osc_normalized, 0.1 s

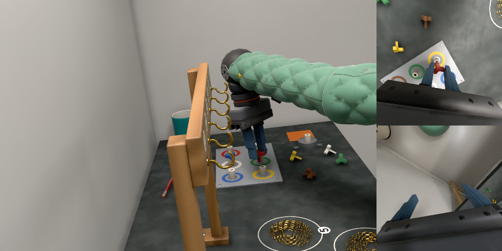R 637 -74 266, 0 0 -100, 0 100 0, 110. L 944 386 68, -15 2 -99, -1 100 2, 24. Camera 273 1122 499, 74 -59 -32, -66 -74 -15

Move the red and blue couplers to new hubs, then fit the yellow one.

[0.000, 0.000, 0.000, 0.000, 0.000, 0.000, -1.00, -0.005, -0.004, -0.007, -0.007, 0.003, -0.032, 0.98]
